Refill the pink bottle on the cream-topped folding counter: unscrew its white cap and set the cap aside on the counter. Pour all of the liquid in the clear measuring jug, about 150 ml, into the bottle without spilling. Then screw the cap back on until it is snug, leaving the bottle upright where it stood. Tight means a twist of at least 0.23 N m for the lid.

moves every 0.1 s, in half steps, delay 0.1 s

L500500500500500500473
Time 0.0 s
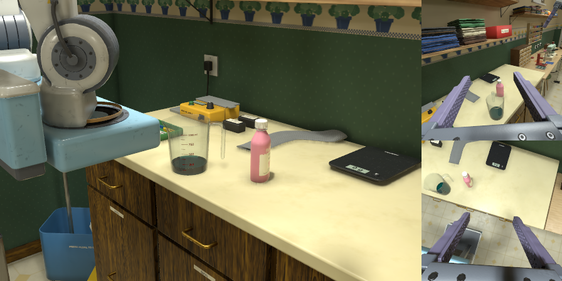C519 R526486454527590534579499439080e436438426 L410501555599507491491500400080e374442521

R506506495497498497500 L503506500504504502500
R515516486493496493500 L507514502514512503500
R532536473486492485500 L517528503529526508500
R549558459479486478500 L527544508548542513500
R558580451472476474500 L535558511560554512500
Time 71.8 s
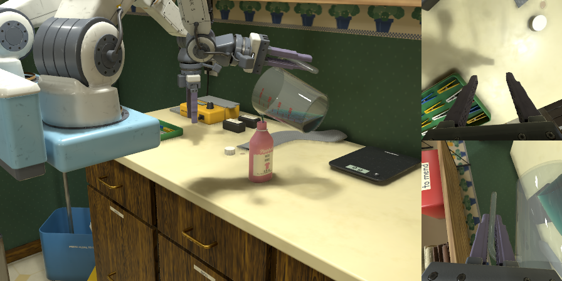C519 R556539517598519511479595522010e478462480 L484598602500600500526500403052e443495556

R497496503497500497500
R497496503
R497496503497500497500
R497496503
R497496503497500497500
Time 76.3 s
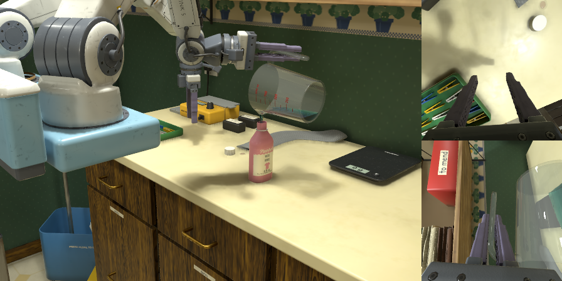C519 R552535522599508509491599509009e475465484 L484598602500600500526500403052e443495556

R496496504497500497500
R494496505497500497500
R494496505496500496500
R494496505496500496500
R496496504496500496500
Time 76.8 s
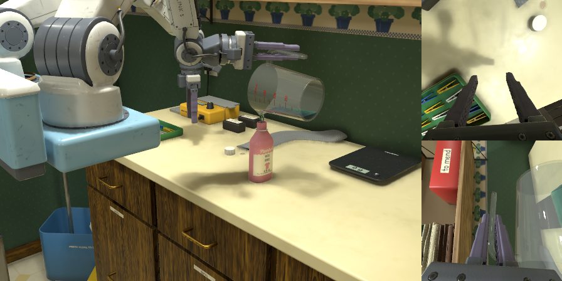C519 R551534523599506509493600507009e474465485 L484598602500600500526500403052e443495556

R496496504496500496500
R496496504
R496496504496500496500
R494496505
R494496505496500496500
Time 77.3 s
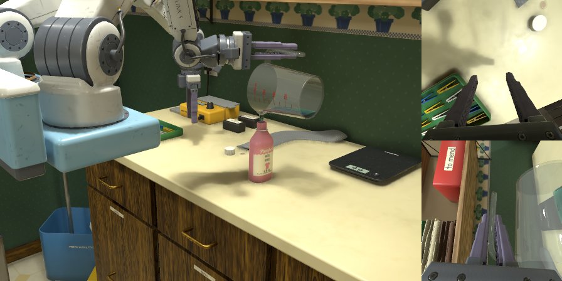C519 R550533524600503509496600504009e474466486 L484598602500600500526500403052e443495556

R494496505
R496496504496500496500
R496496504496500496500
R494496505496500496500
R493496507496500496500
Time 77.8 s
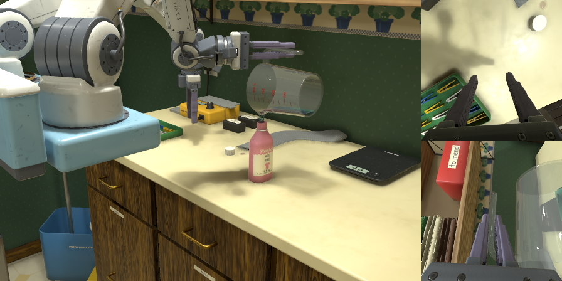C519 R549533525600501509499600501009e473467487 L484598602500600500526500403052e443495556

R488496508493500493500
R487496512492500491500
R485496514490500490500
R484494515489500488500
R483494516489500488500
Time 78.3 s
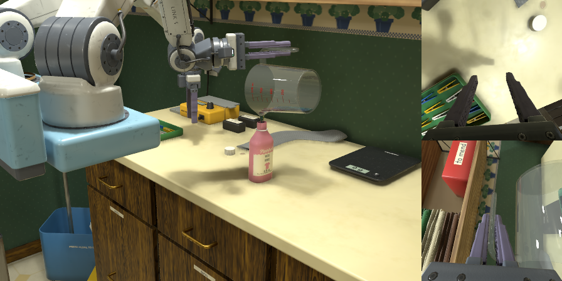C519 R546532527600496509505600496009e472470489 L484598602500600500526500403052e443495556

R483496516488500490500
R483496516488500490500
R483496516489500488500
R483498516489500488500
R484500518489500488500
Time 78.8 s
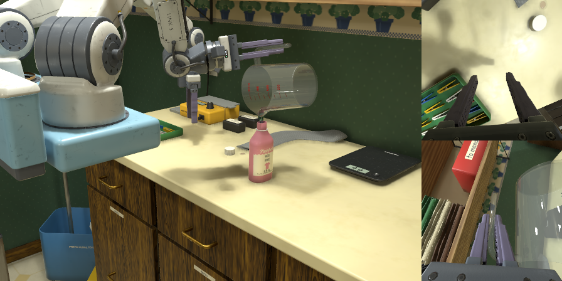C519 R542531531599488509513598487009e470473493 L484598602500600500526500403052e443495556

R484498518489500488500
R485498514490500490500
R488498511493500493500
hold
hold
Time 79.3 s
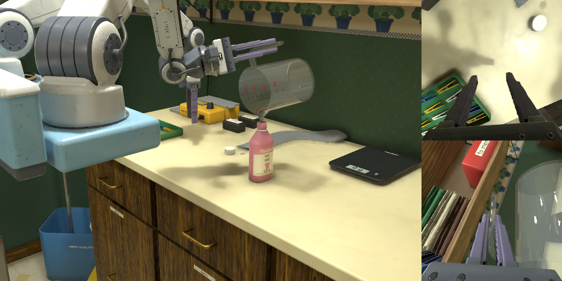C519 R539531534598481510520596479009e468477496 L484598602500600500526500403052e443495556

R500500500
hold
hold
hold
hold
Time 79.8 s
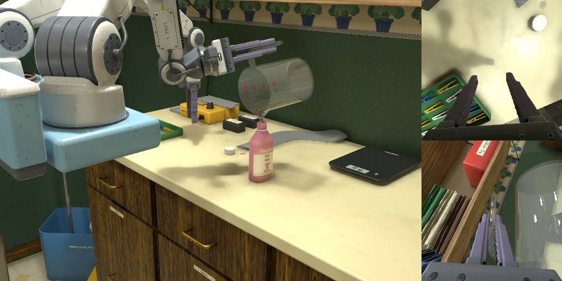C519 R539531535598481510521595479009e468478496 L484598602500600500526500403052e443495556

hold
hold
hold
hold
hold
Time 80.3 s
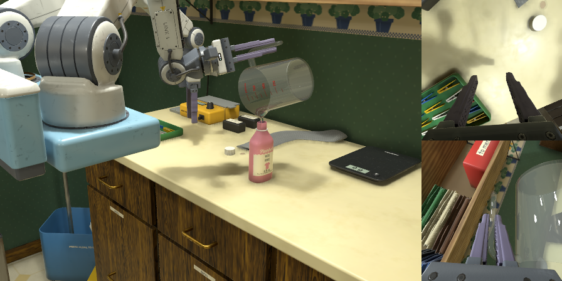C519 R539531535598481510521596479009e468478496 L484598602500600500526500403052e443495556

hold
hold
hold
hold
hold
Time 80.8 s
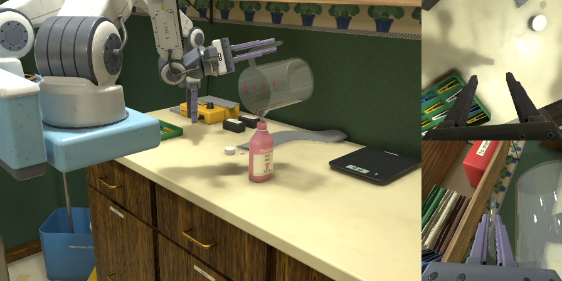C519 R539531535598481510521596479009e468478496 L484598602500600500526500403052e443495556

hold
hold
hold
hold
hold
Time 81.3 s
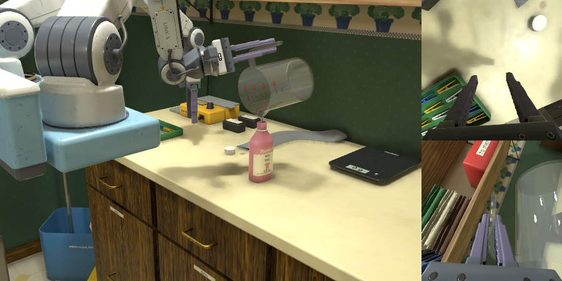C519 R539531535598481510521596479009e468478496 L484598602500600500526500403052e443495556

hold
hold
hold
hold
hold
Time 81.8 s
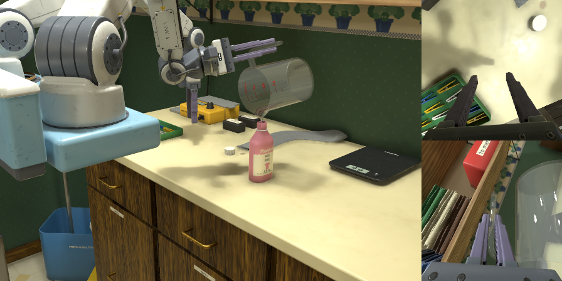C519 R539531535598481510521596479009e468478496 L484598602500600500526500403052e443495556

hold
hold
hold
hold
hold
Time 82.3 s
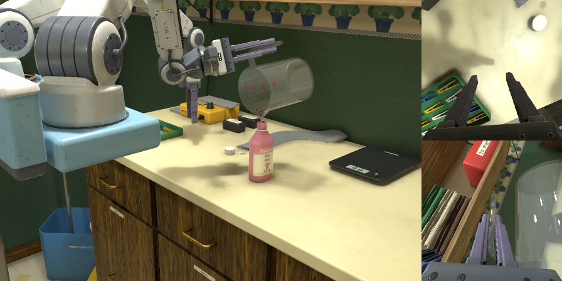C519 R539531535598481510521596479009e468478496 L484598602500600500526500403052e443495556

hold
hold
hold
hold
hold
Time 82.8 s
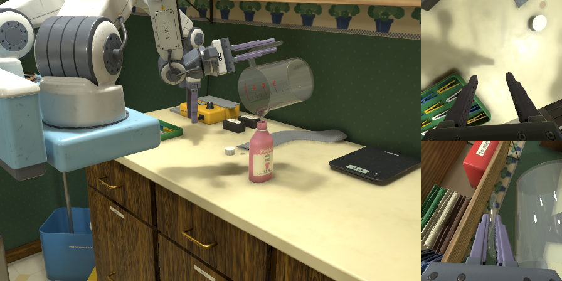C519 R539531535598481510521596479009e468478496 L484598602500600500526500403052e443495556

hold
hold
hold
hold
hold
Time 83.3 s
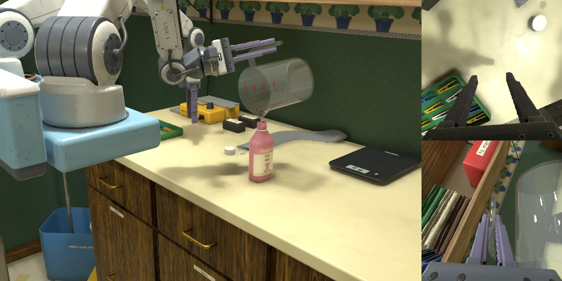C519 R539531535598481510521596479009e468478496 L484598602500600500526500403052e443495556

hold
hold
hold
hold
hold
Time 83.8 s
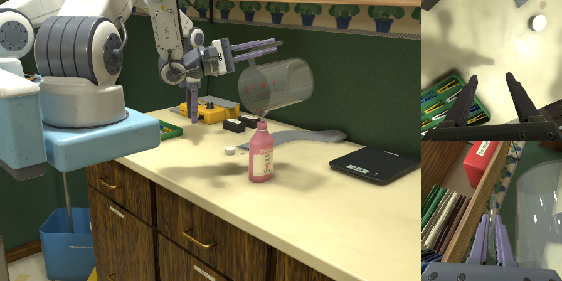C519 R539531535598481510521596479009e468478496 L484598602500600500526500403052e443495556

hold
hold
hold
hold
hold
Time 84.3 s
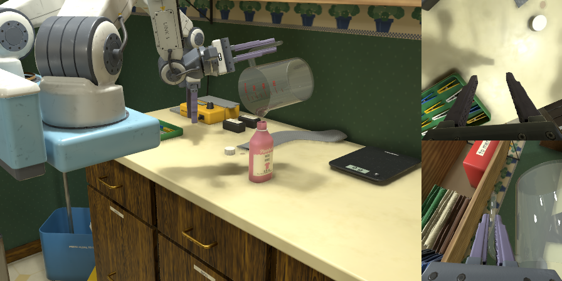C519 R539531535598481510521596479009e468478496 L484598602500600500526500403052e443495556

hold
hold
hold
hold
hold
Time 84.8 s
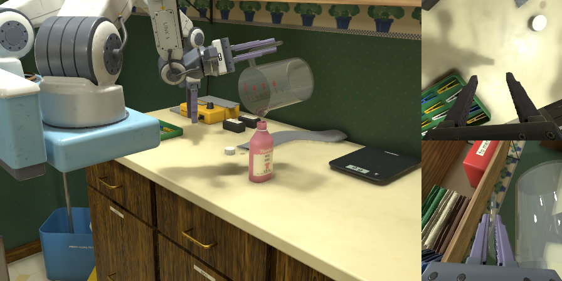C519 R539531535598481510521596479009e468478496 L484598602500600500526500403052e443495556

hold
hold
hold
hold
hold
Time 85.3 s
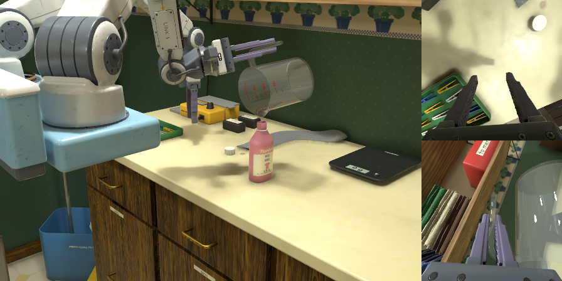C519 R539531535598481510521596479009e468478496 L484598602500600500526500403052e443495556

hold
hold
hold
hold
hold
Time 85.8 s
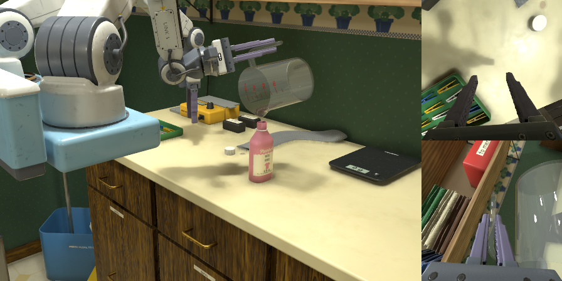C519 R539531535598481510521596479009e468478496 L484598602500600500526500403052e443495556

hold
hold
hold
hold
hold
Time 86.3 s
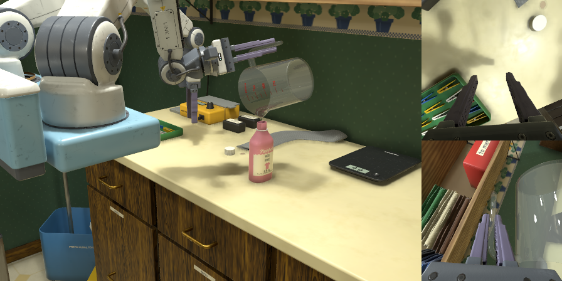C519 R539531535598481510521596479009e468478496 L484598602500600500526500403052e443495556

hold
hold
hold
hold
hold
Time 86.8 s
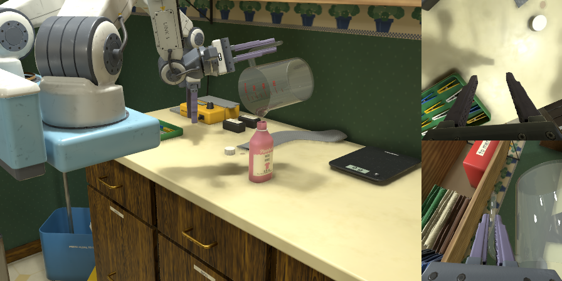C519 R539531535598481510521596479009e468478496 L484598602500600500526500403052e443495556

hold
hold
hold
hold
hold
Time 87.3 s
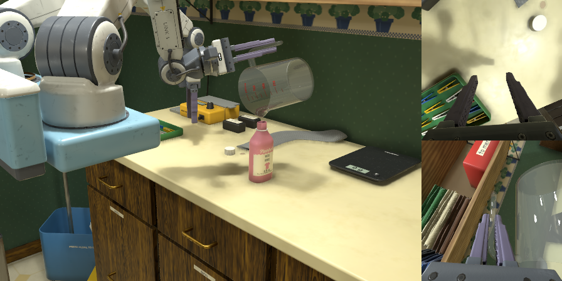C519 R539531535598481510521596479009e468478496 L484598602500600500526500403052e443495556

hold
hold
hold
hold
hold
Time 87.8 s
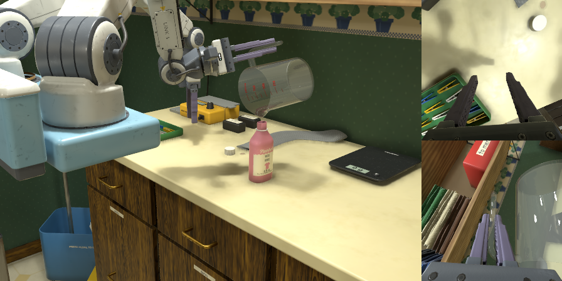C519 R539531535598481510521596479009e468478496 L484598602500600500526500403052e443495556

hold
hold
hold
hold
hold
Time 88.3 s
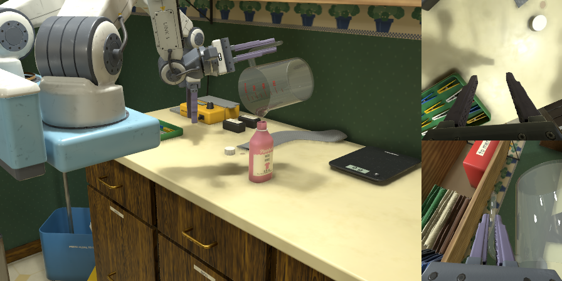C519 R539531535598481510521596479009e468478496 L484598602500600500526500403052e443495556

hold
hold
hold
hold
hold
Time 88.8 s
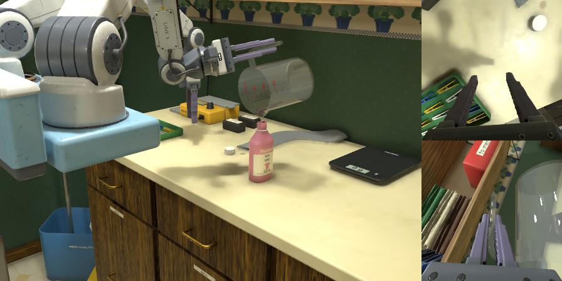C519 R539531535598481510521596479009e468478496 L484598602500600500526500403052e443495556

hold
hold
hold
hold
hold
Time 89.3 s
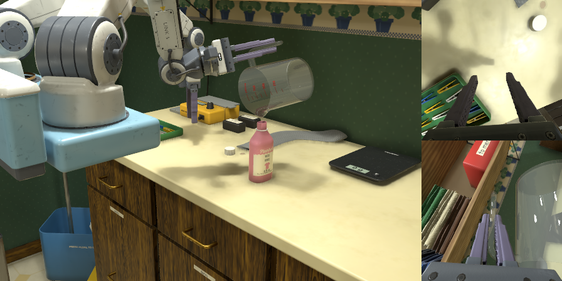C519 R539531535598481510521596479009e468478496 L484598602500600500526500403052e443495556

hold
hold
hold
hold
hold
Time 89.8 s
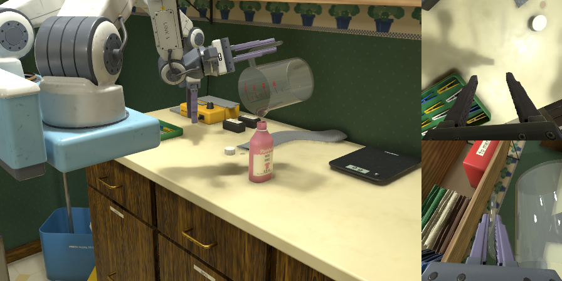C519 R539531535598481510521596479009e468478496 L484598602500600500526500403052e443495556

hold
hold
hold
hold
hold
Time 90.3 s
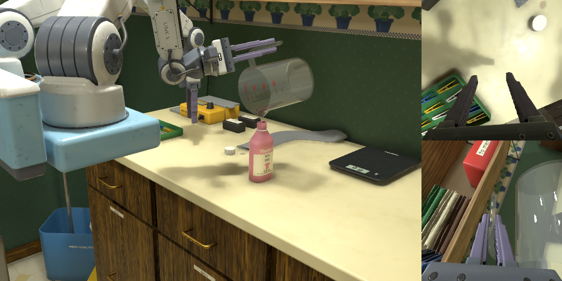C519 R539531535598481510521596479009e468478496 L484598602500600500526500403052e443495556

hold
hold
hold
hold
hold
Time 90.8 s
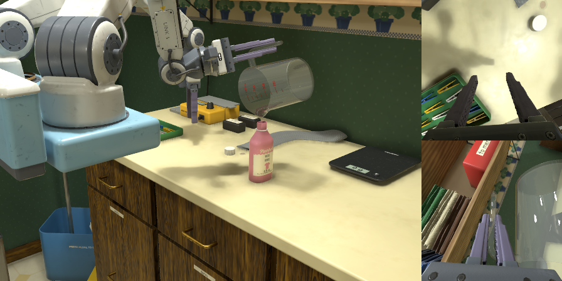C519 R539531535598481510521596479009e468478496 L484598602500600500526500403052e443495556

hold
hold
hold
hold
hold
